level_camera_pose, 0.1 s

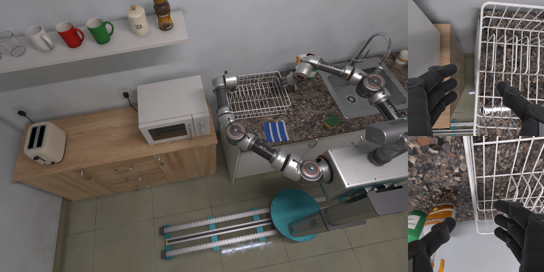R 504 1163 1003, -4 91 41, -99 1 -10, 56, tips 0 -39 145, 23 35 146, 0 35 146, -23 35 146. L 91 1162 962, -4 91 42, 100 0 10, 58, tips 0 40 145, 23 -35 147, 0 -35 147, -23 -35 147. Base. Camera 2270, -5 88 47, 100 5 0
R626791501496591541401501490056t500500500i500500500m500500500r500500500 L523790490496591542600500510058t500500500i500500500m500500500r500500500 B500500500

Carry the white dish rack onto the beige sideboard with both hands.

R626790501496591542401500490055t500502500i500501500m500501500r500501500 L523790490496591542600500510052t500498500i500501500m500501500r500501500
